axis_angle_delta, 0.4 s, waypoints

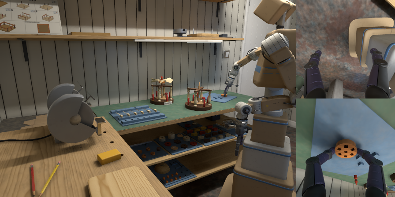R 418 -599 811, 30 8 -95, -26 96 0, 51, tips 0 -33 146, 0 34 146. L 130 290 705, 0 0 -100, 0 -100 0, 126, tips 0 75 146, 0 -74 147. Base. Camera -5 1439 1263, 53 -81 -24, -84 -55 -1

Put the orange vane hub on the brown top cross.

right position: 0.0 0.1 2.4; gripper: 3.6; thumb: 0.0 2.5 -0.8; index: 0.0 -3.7 -1.3
left position: 0.0 0.0 0.0
base: 0.0 0.0 0.0
